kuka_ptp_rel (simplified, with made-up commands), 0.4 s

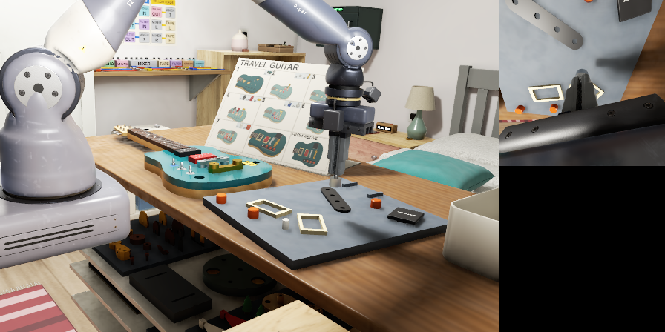R joints 25 45 76 -1 58 -40, 522 -228 116, 0 0 -100, 28 -96 0, 4. Torso joints 526. Base. Camera -177 -809 354, 62 74 -26, 78 -63 4

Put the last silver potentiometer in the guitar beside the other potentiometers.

PTP_REL {A1 -8.29, A2 -7.42, A3 13.53, A4 0.00, A5 -5.99, A6 8.38}
GRIP(0.0)
